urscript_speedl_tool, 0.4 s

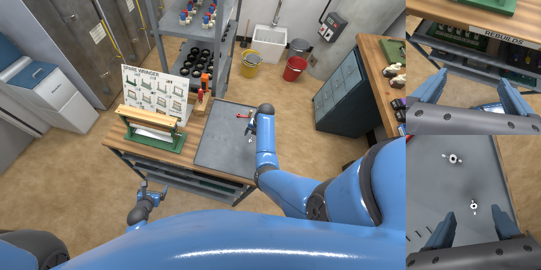R 282 819 479, -1 100 1, 88 1 -47, 66. L -239 861 201, 2 74 67, 99 8 -11, 94. Base. Camera 1748, 0 86 51, 100 0 0

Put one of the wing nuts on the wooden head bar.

speedl(in_tool([0.001, 0.002, 0.012, -0.02, -0.02, 0.00]), a=5) # right
rq_move(75) # right
speedl(in_tool([0.000, 0.000, 0.000, 0.00, 0.00, 0.00]), a=5) # left
rq_move(0) # left
set_base([0.000, 0.000, 0.000])
